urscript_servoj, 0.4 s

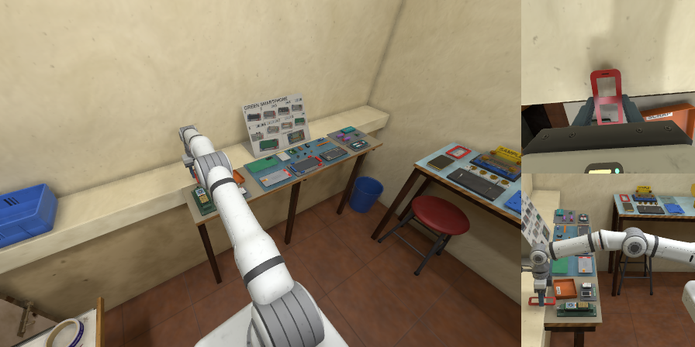R joints 5 72 34 0 75 -2, 812 -71 41, -1 0 -100, -6 -100 0, 49. Torso joints 484. Camera -5 103 712, 63 -42 -65, -55 -83 0
servoj([0.0932, 1.2533, 0.5991, -0.0006, 1.3013, -0.0313])
rq_move(141)
set_torso([0.484])

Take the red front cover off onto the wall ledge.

servoj([0.0935, 1.2980, 0.5822, -0.0009, 1.2668, -0.0318])
rq_move(164)
